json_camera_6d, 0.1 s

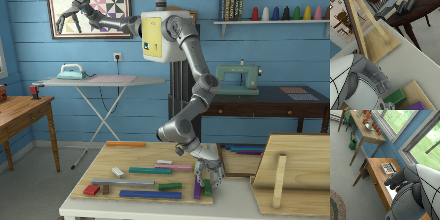R -570 -473 1651, 1 95 31, -84 18 -51, 104, tips 9 -10 133, 25 112 135, 7 113 135, -11 113 131. L 157 264 988, 2 95 32, -100 -1 8, 25, tips 15 -30 134, 26 -71 135, 7 -72 135, -11 -44 71. Base. Camera 604, -2 -95 -31
{"right": {"position": [-0.570, -0.473, 1.651], "rotation": [0.541, 0.258, -0.800, -0.841, 0.182, -0.510], "gripper": 0.104, "thumb": [0.009, -0.010, 0.133], "index": [0.025, 0.112, 0.135], "middle": [0.007, 0.113, 0.135], "ring": [-0.011, 0.113, 0.131]}, "left": {"position": [0.157, 0.264, 0.988], "rotation": [-0.082, 0.321, -0.944, -0.997, -0.012, 0.083], "gripper": 0.025, "thumb": [0.015, -0.030, 0.134], "index": [0.026, -0.071, 0.135], "middle": [0.007, -0.072, 0.135], "ring": [-0.011, -0.044, 0.071]}, "base": [0.000, 0.000, 0.000]}

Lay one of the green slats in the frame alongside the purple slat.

{"right": {"position": [-0.570, -0.474, 1.652], "rotation": [0.541, 0.257, -0.801, -0.841, 0.182, -0.510], "gripper": 0.104, "thumb": [0.009, -0.010, 0.133], "index": [0.025, 0.112, 0.135], "middle": [0.007, 0.113, 0.135], "ring": [-0.011, 0.113, 0.131]}, "left": {"position": [0.157, 0.272, 0.985], "rotation": [-0.074, 0.315, -0.946, -0.997, -0.004, 0.077], "gripper": 0.023, "thumb": [0.015, -0.031, 0.134], "index": [0.026, -0.071, 0.135], "middle": [0.007, -0.072, 0.135], "ring": [-0.011, -0.044, 0.069]}, "base": [0.000, 0.000, 0.000]}
